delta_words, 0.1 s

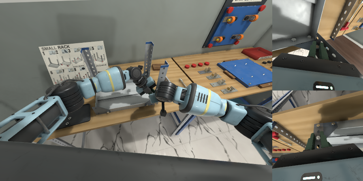R 129 500 362, 3 89 45, -97 14 -20, 18. L 119 496 394, 65 76 -11, 76 -63 18, 12. Base. Head 5 49. Camera 575, 0 75 66, 100 0 0

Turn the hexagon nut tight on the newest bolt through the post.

R up 1 near 1 tipaway 2 tipright 10 L up 1 tipaway 0 close 12 B500500500 E500500
